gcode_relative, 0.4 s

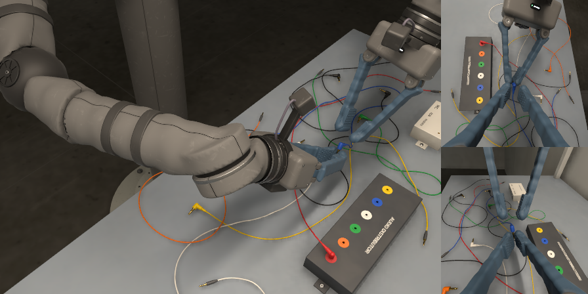R 591 163 83, -15 84 -52, 92 30 23, 2. L 576 197 125, 13 -48 -87, -97 -26 0, 14. Camera 923 -160 594, -62 23 -75, 36 93 0

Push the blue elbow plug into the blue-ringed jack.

T1 G91 G1 X-3.9 Y-0.5 Z-0.1 A-0.9 B7.7 C-4.9 S0.0
T2 G91 G1 X0.4 Y0.0 Z0.3
